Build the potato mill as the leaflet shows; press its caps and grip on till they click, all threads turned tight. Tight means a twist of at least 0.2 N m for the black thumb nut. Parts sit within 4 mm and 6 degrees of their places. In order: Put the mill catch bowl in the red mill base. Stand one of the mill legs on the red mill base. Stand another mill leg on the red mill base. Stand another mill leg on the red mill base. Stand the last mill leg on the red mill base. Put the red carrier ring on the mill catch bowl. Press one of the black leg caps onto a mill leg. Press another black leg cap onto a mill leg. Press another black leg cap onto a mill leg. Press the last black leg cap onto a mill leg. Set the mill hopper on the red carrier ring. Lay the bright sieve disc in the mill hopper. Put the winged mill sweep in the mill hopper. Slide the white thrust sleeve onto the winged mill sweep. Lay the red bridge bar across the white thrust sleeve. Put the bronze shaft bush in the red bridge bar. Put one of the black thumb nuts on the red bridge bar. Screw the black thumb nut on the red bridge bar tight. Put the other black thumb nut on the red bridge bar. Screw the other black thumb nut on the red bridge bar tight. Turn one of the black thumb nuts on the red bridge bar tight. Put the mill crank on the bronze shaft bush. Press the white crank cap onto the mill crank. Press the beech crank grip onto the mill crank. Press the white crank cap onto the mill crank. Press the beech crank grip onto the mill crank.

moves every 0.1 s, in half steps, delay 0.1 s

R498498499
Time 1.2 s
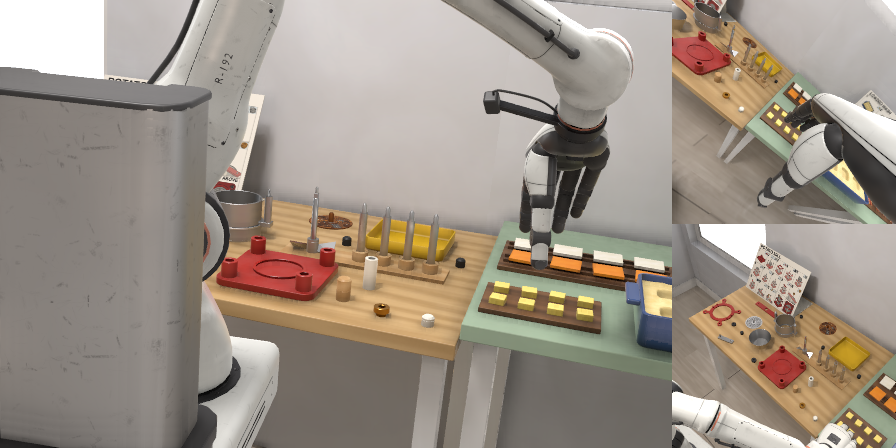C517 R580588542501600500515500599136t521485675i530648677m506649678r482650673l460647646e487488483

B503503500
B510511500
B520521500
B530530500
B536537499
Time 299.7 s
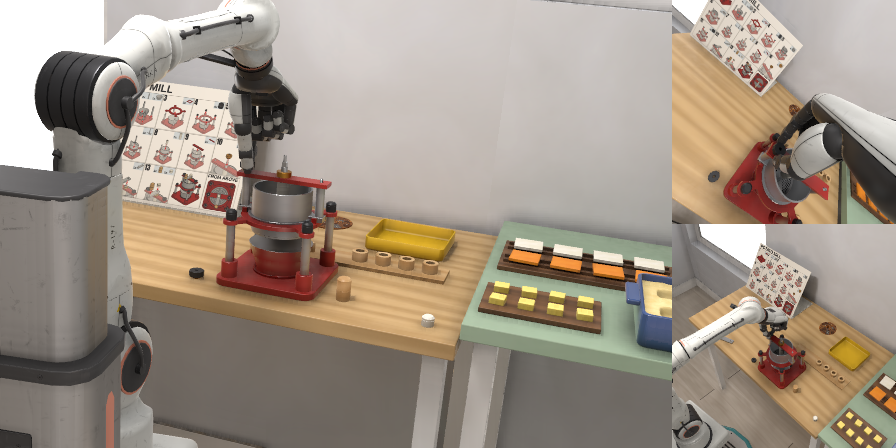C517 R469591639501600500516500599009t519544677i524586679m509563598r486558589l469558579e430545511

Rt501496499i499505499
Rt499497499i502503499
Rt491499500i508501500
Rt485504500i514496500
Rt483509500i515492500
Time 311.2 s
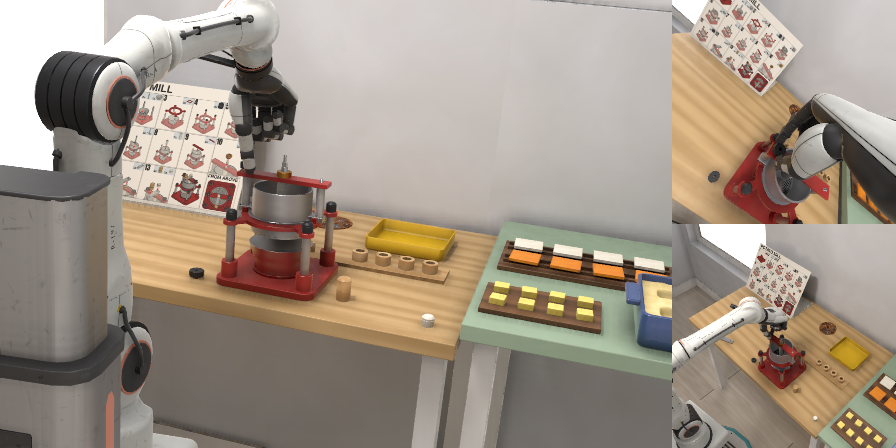C517 R469591639501600500516500599008t515545676i527586678m509563598r486558589l469558579e430545511

Rt504499500i497502500
Rt502496500i499505500
Rt500496500i501505500
Rt495498500i506503500
Rt487503500i512498500
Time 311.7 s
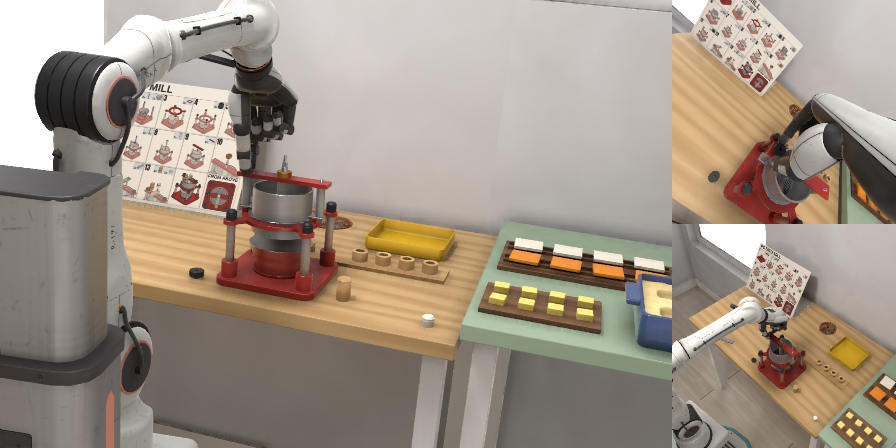C517 R469591639501600500516500599015t521541677i522590678m509564598r486558589l469558579e430545511

Rt483507500i515493500
Rt486509500i513491500
Rt495509499i505492499
Rt503509499i498491498
Rt508510499i495491498
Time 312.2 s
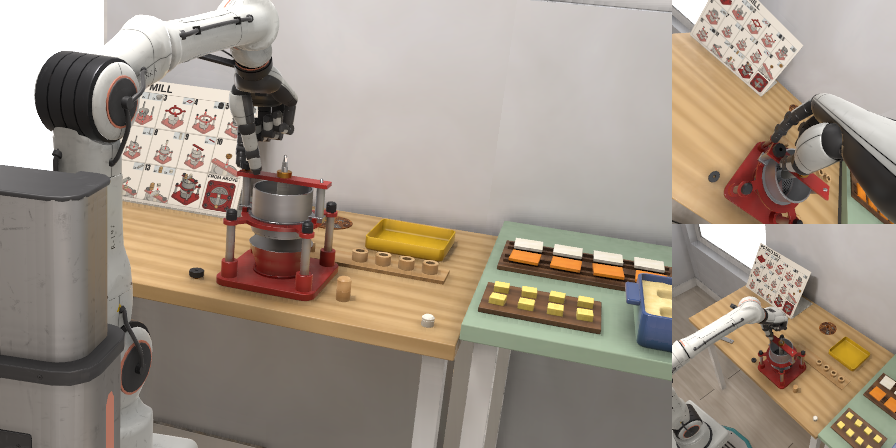C517 R469591639501600500516500599003t502549677i541582678m509563598r486558589l469558579e430545511

Rt508505500i495494499
Rt508504500
Rt508504499i495496498
Rt510503499i495496498
Rt511504498i494496497
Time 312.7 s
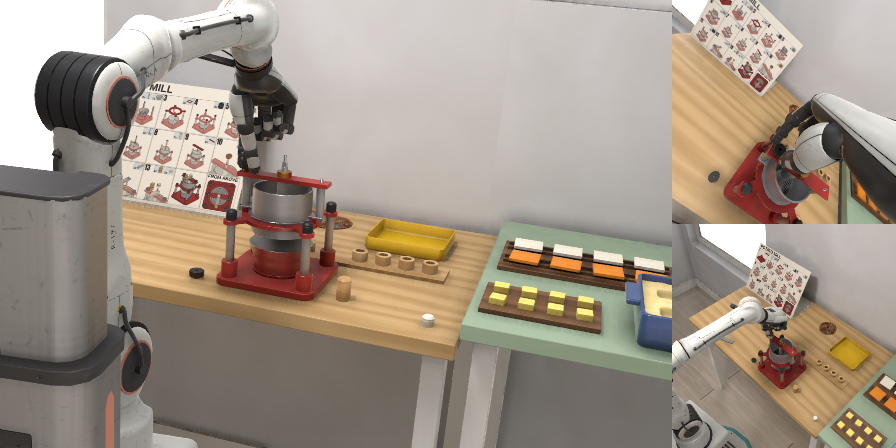C517 R469591639501600500516500599000t506551677i536581679m509563598r486558589l469558579e430545511

Rt512504498i493496497
Rt512506498i493495497
Rt511507498i493494498
Rt510508498i495493498
Rt505500500i496501500
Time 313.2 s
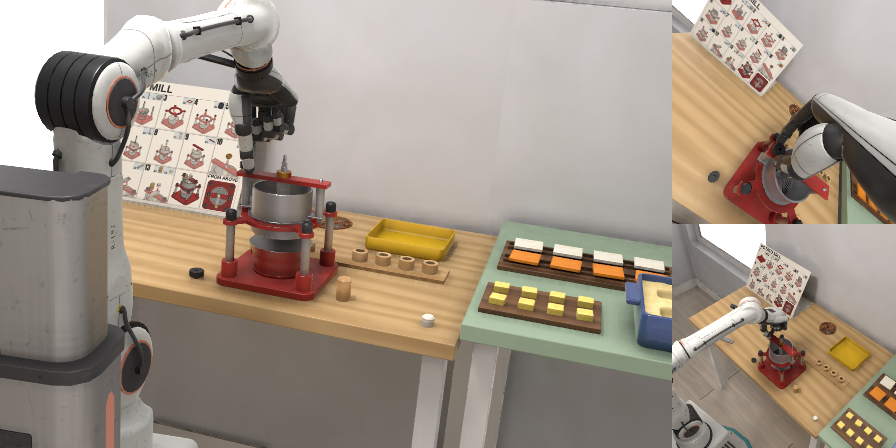C517 R469591639501600500516500599009t516545677i526586678m509563598r486558589l469558579e430545511

Rt503497500i499503500
Rt502496500i500505500
Rt498497500i504503500
Rt490500500i509500500
R501500498t484505500i515495500
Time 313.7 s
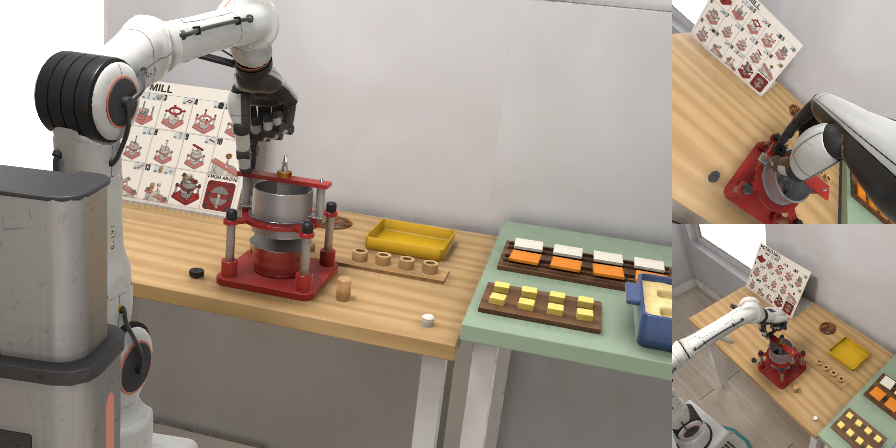C517 R469591639501600500516500599016t521540677i523591678m509563598r486558589l469558579e430545511

Rt484509500i514492500
Rt491509499i508492499
Rt500509499i501492499
Rt506510499i495491498
Rt508509499i495491498
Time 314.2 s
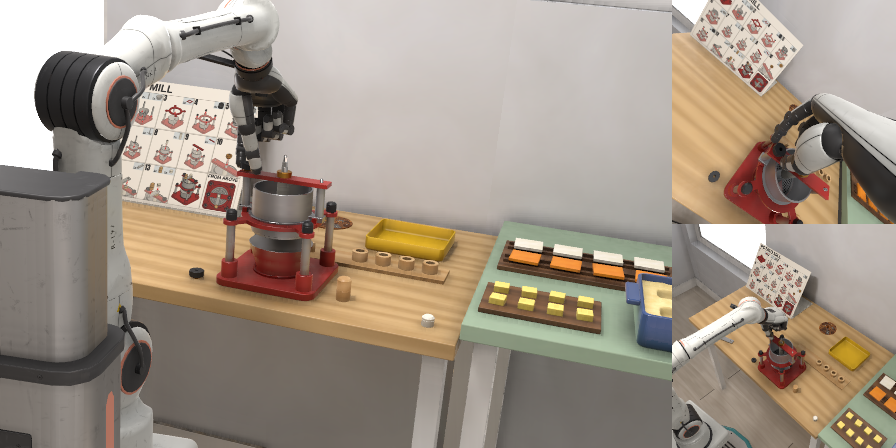C517 R469591639501600500516500599001t503550676i540581678m509563598r486558589l469558579e430545511

Rt508505500i496494499
Rt508504499i496495498
Rt509503499i495496498
Rt510503499i493496498
Rt512504499i493496498
